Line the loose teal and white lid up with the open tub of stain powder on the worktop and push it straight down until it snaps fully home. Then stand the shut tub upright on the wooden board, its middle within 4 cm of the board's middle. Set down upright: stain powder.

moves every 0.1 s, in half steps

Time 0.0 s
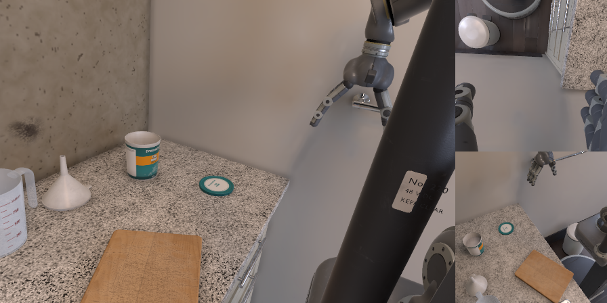C525 R586554433500600500409500541152t500408676i530590678m500590678r470590678e588467336

Rt500501500i500499500m500499500r500499500
R487500500t500505500i500495500m500495500r500495500
R468500503503496500500
R441502505506494499500t500504500i500496500m500496500r500496500
R415502506507492498500t500503500i500496500m500496500r500496500
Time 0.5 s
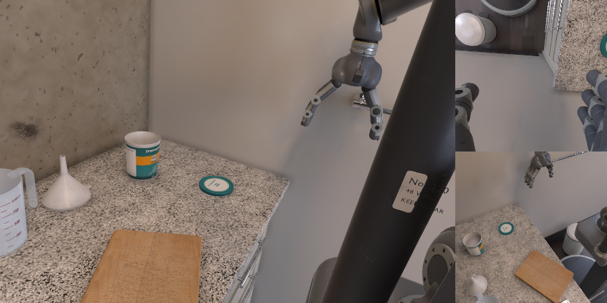C525 R577554434500600503408499538148t500413676i530584679m500584679r470584679e587466336

R400502506507490498500t500503500i500496500m500496500r500496500
R393504509508490499500t500503499
R393504509508490499500t500499500i500501500m500501500r500501500
R396504508508490499500t500506502i500497501m500497501r500497501
R396502508510490500500t500502500i500499500m500499500r500499500
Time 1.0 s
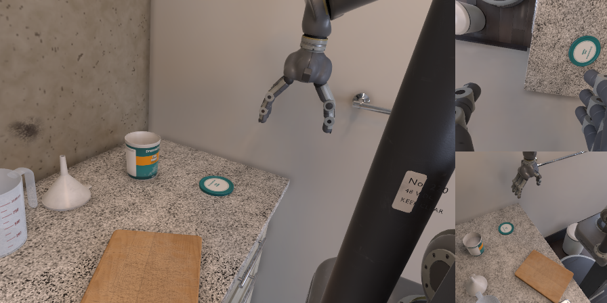C525 R550555437502600509405499530143t500415677i530581679m500581679r470581679e582468339

R394504507510490500500t500506501i500497500m500497500r500497500
R394504507508490499500t500512502i500495501m500495501r500495501
R394502510508488499500t500502500i500500499m500500499r500500499
R394502510509488502500t500496498i500502499m500502499r500502499
R394504507509490502500
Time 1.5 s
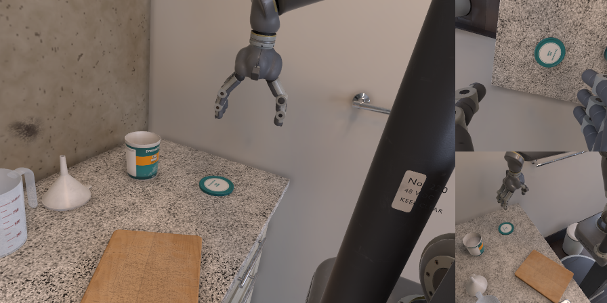C525 R517556440502598518402498519135t500421677i530579678m500579678r470579678e575471348

R397504507508490499500
R396504508508490499500
R394504507510490500500i500501500m500501500r500501500
R394504507510488500500
R396502508510488500500
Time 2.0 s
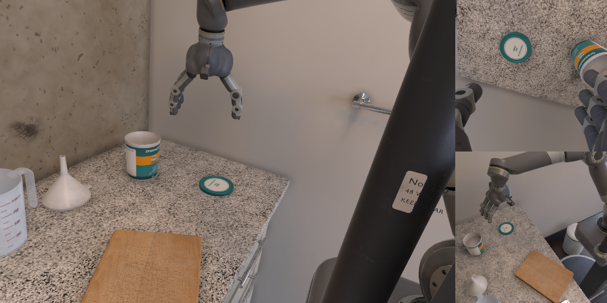C525 R490557442501597525400499510139t500418676i530580678m500580678r470580678e561479358

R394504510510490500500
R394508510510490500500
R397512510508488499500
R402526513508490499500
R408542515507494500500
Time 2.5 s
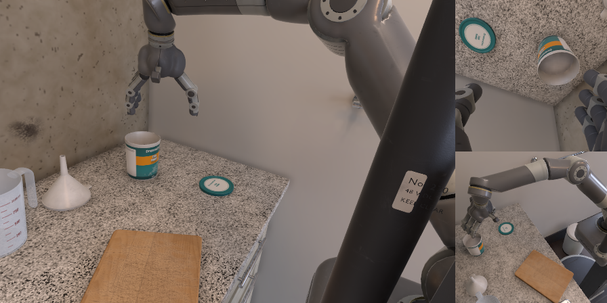C525 R461560445500595532400500500139t500418676i530581678m500581678r470581678e541493366

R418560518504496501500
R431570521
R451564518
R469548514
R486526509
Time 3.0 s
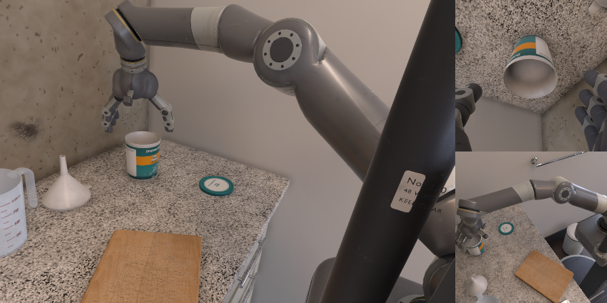C525 R444577450500594533400501499139t500418676i530581678m500581678r470581678e525512371

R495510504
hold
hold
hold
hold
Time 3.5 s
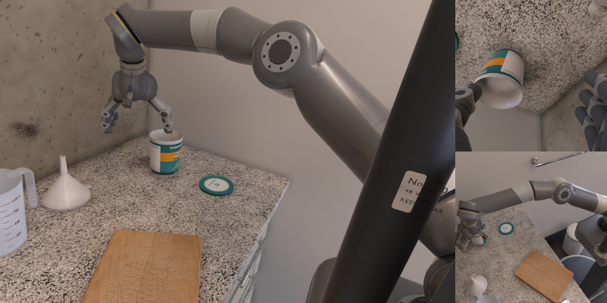C525 R443578451500594534400500498139t500418676i530581678m500581678r470581678e525513371

hold
R518498509497498500500
R539494522493494500500
R559492538487492500500
R568492542486490499500
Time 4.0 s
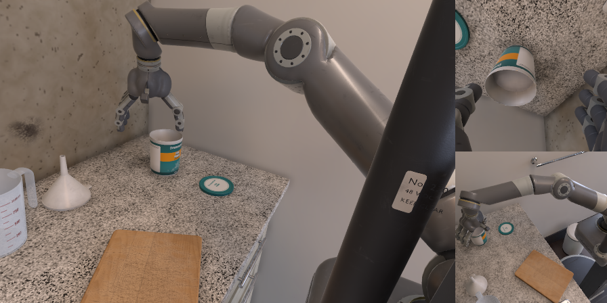C525 R451577455498596529400500495139t500418676i530581678m500581678r470581678e530511375

R558492536486492499500
R540492523490494500500
R520498513496496499500
hold
hold
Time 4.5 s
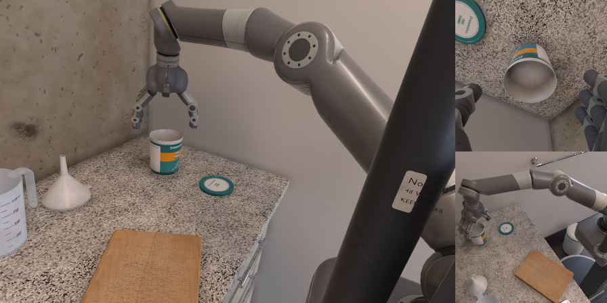C525 R460576461497598521401500489139t500418676i530581678m500581678r470581678e535512379

hold
R500516503t500505500i500496500m500496500r500496500
R501534508t500513500i500488500m500488500r500488500
R499556514i500488500m500488500r500488500
R498568516i500488500m500488500r500488500
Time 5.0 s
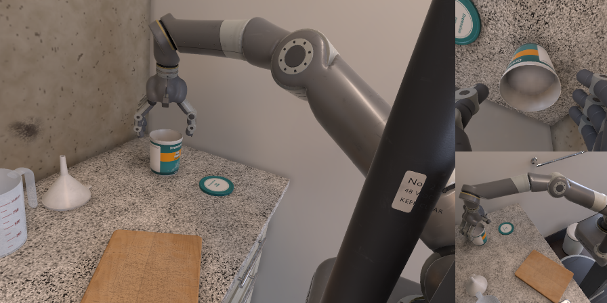C525 R460585463498598521401500489118t500429676i530569678m500569678r470569678e534515381

R498574516t500505500i500488500m500488500r500488500
R499570514t500504500i500488500m500488500r500488500
R500556513t500506500i500488500m500488500r500488500
R500536510t500508500i500489500m500489500r500489500
R501516506t500509500i500495500m500501500r500495500
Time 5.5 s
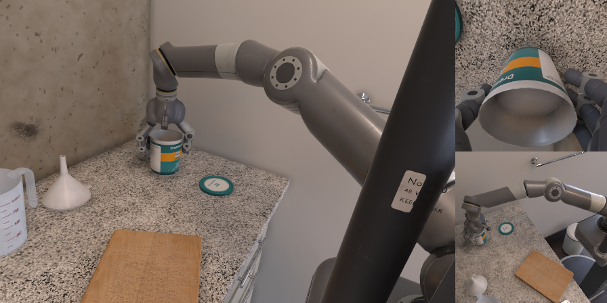C525 R460600466498598521401500489097t500435676i530553678m500555678r470553678e533523384

R502504501t500510500i500496500m500502500r500496500
Rt500501500i500499500m500498500r500499500
Rt500502501i500497500m500491500r500497500
Rt500506501i500495500m500488500r500495500
Rt500509501
Rt500513499i500492499m500487499r500493499
Rm500486499
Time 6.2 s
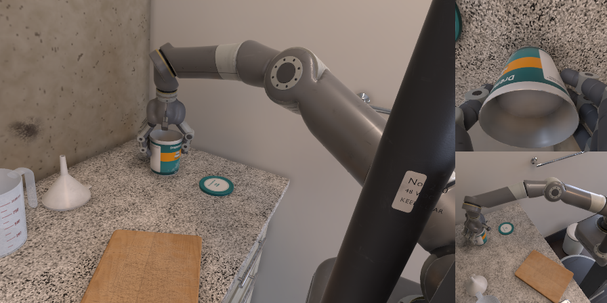C525 R460601466498598522401500489092t500439676i530548678m500555678r470548678e533523384

hold
hold
Rr500495500
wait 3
R502484491
R503472480
R505468454
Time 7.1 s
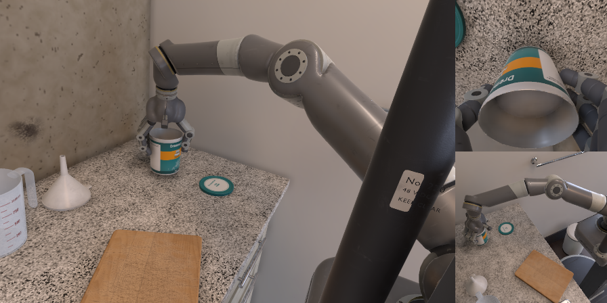C525 R460598463498598522401500489092t500439675i530547678m500554678r470547678e535519383

R509472426e537426478
R509482412e536426472
R509494416
R505510434
R504520455
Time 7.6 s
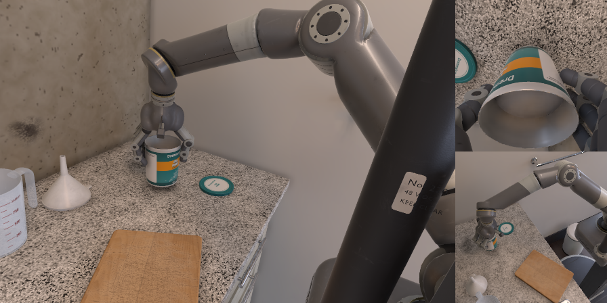C525 R462597443498597522401500489092t500439675i530547678m500554678r470547678e543502376

R504522478
R502516491
R501506496
hold
hold
hold
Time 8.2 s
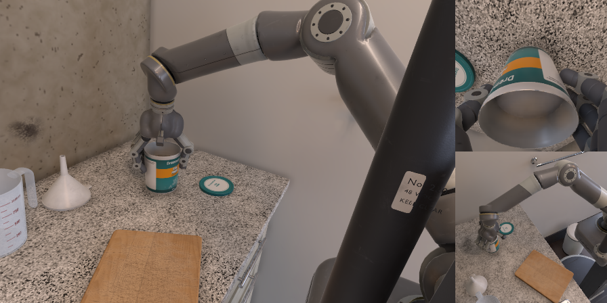C525 R462601441497598522401500489092t500439675i530547678m500554678r470547678e543501376

R500500500t500506501i500497500m500494500r500497500
R500498500t500501500i500499500m500500501r500499500
R501496498t500499500i500502500m500502500r500502500
R501494498t500498500i500503500m500503500r500503500
R501490498t500496500i500504500m500504500r500504500
R501484498t500493500i500512500m500507500r500512500
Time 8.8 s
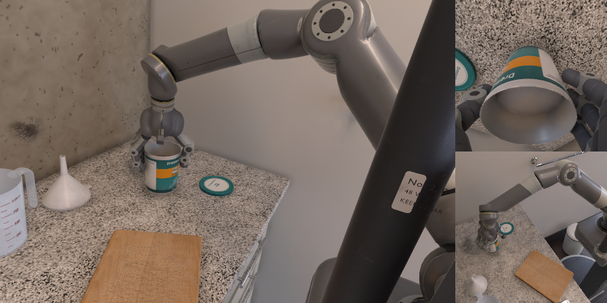C525 R462600441497598522401500489098t500436676i530550678m500557678r470550678e543501375

R500480497t500486500i500520500m500513500r500520500
R501472496t500491500m500510500
R502450494t500497500
R503426492t500502500
R506406492496500499500i500501500
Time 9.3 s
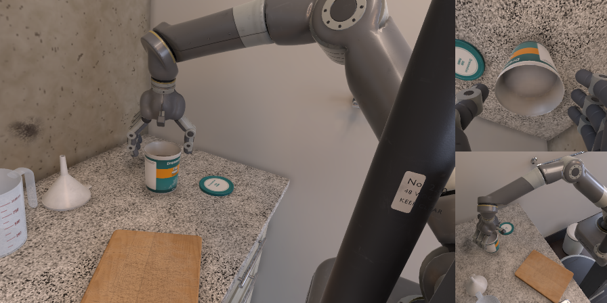C525 R462585439497598521401500489118t500428676i530569678m500569679r470569678e545496372

R516402495490500500500
R548422509487500498500
R581446522487502498500
R598460530486502499500
R603468530486500499500
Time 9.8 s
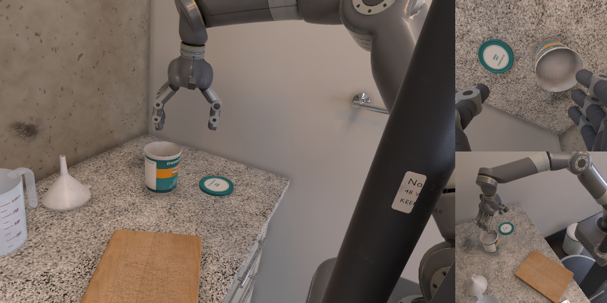C525 R481567443498599510401499490118t500428676i530570678m500569679r470569678e554490370

R603478530486500499500
R601492529486500499500
R586530525488500499500
R565568520492500497500
R536592512
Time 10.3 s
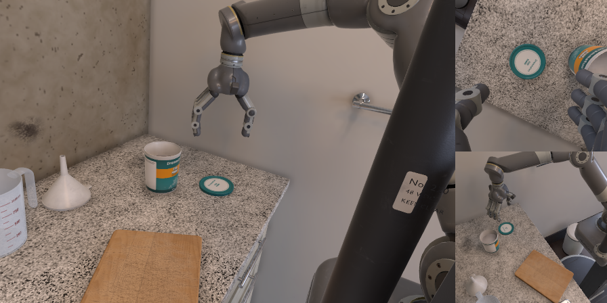C525 R503575449499600500401499489118t500428676i530570678m500569679r470569678e566489374

R512602504
R503604500
R501598498
R500576500
R500550500
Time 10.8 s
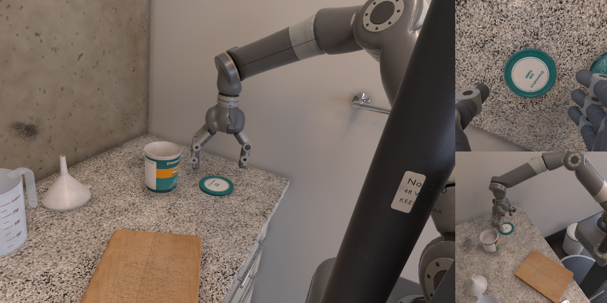C525 R504600449499600500401499489118t500428676i530570678m500569679r470569678e566495380

R501522498
R501506498
hold
R500498500
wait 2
R500514500
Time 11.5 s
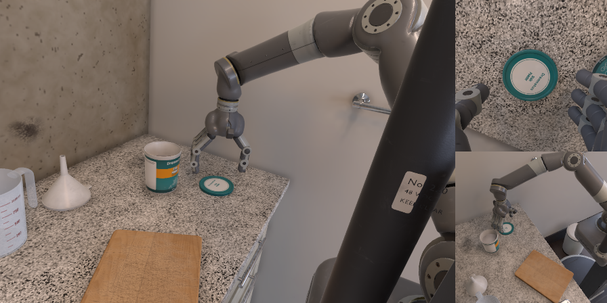C525 R504602449499600500401499489118t500428676i530570678m500569679r470569678e566496381

R502530501
R502544501
R502550501
R500544500
R500534500
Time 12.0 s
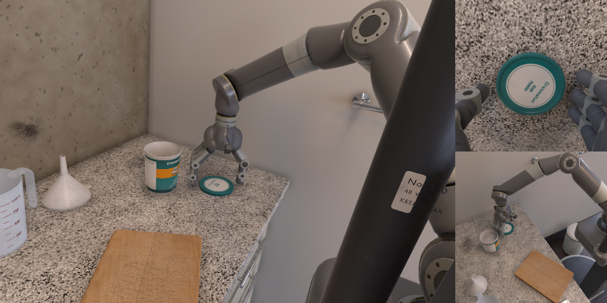C525 R504614450499600500401499489118t500428676i530570678m500569679r470569678e565500385

R501526498
R500518500
R500508500
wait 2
Rt500506500i500495500m500496500r500495500
hold
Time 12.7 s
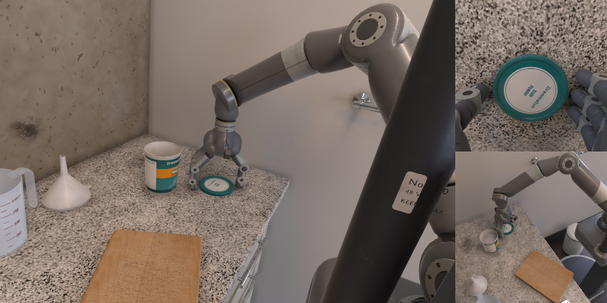C525 R504617449499600500401499489118t500428676i530569678m500569678r470569678e565502386

R500506500i500495500
Ri500494500m500495500r500495500
Rm500495500r500495500
Rt500504500i500494500m500495500r500495500
R503504500t500505500i500494500m500494500r500495500
Ri500494500m500494500r500495500
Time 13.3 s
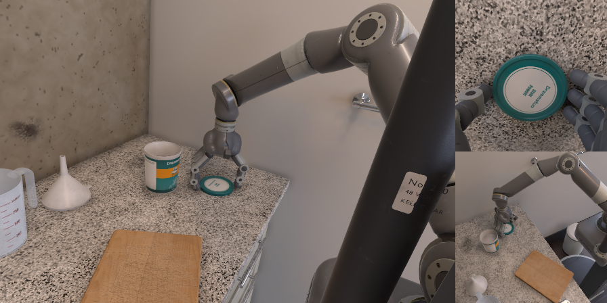C525 R504617450499600500401499489108t500432675i530561677m500563678r470561678e565502386

R501506498t500500501i500494500m500499500r500494500
Ri500494501
Ri500494501r500494501
Ri500494500r500494500
Ri500494500r500495500
Rt500501500i500495500r500499500
Rt500505500i500499500m500498500
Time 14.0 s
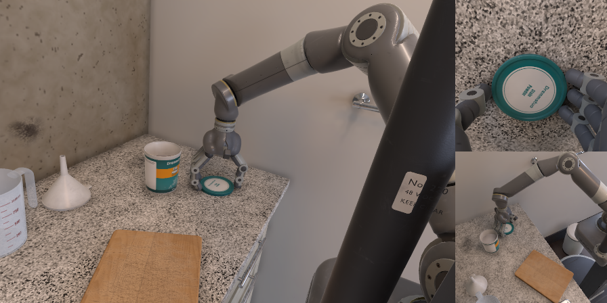C525 R504617449499600500401499489108t500431676i530555678m500563678r470555678e565502386

Rt500506500r500499500
hold
hold
R500488500
R503474500
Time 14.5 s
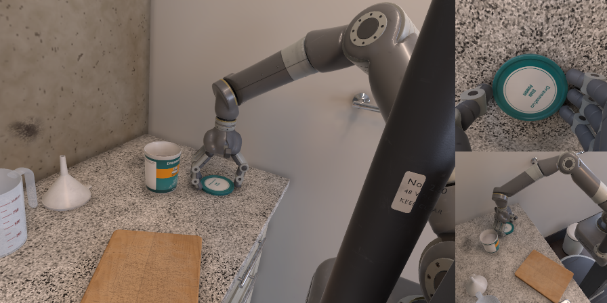C525 R504616449499600500401499489106t500433676i530556677m500563678r470556678e565501385

R500450500
R500430500
R500414500502500501500
R498406499
R494402498503500500500
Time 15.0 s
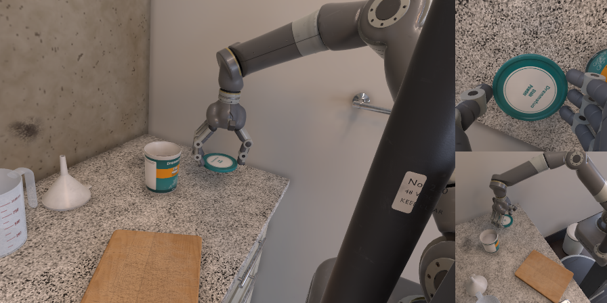C525 R504593449498600502401498489106t500433676i530556677m500563678r470556678e567493379

R487406498
R465418493
R440434490501500498500
R418462485503502500500
R407486484
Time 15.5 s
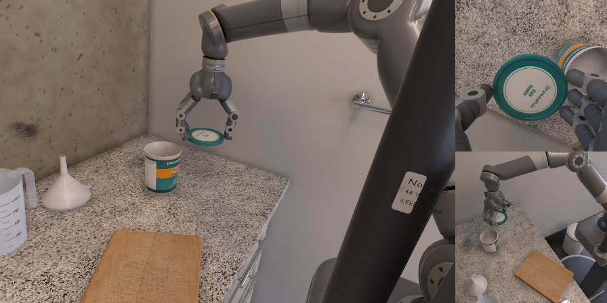C525 R488576447498600504401499490106t500433676i530556677m500563678r470556678e560491374

R404498484502500501500
R405502483
R415502483503498500500
R427502487
R446502492502500501500
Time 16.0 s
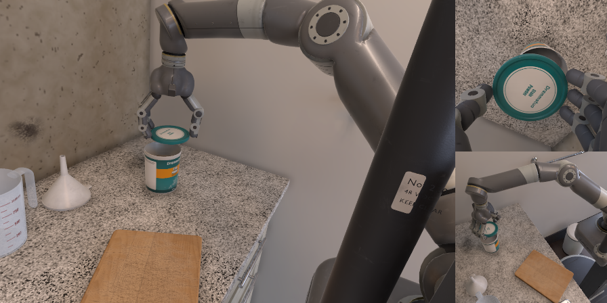C525 R466576443499600505401500489106t500433676i530556677m500563678r470556678e543502376

R466502495
R487500498502500501500
R497498498502500501500
hold
hold
